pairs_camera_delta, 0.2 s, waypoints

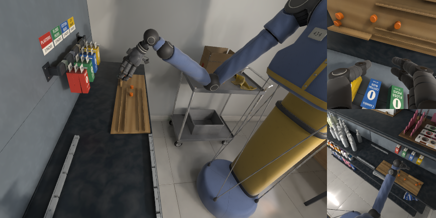R -241 -211 882, -69 53 50, 19 79 -58, 54, tips 0 -39 177, 15 38 178, -15 37 178. Base. Camera 583, 14 -77 -63

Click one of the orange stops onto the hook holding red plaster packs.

position x=+28 y=+34 z=+26 rotation rx=+0.5 ry=+7.7 rz=-15.5 grip=-1 index index_x=+0 index_y=+0 index_z=+0 middle middle_x=+0 middle_y=+0 middle_z=+0 | base forward=+0 left=+0 turn_left=+0.0
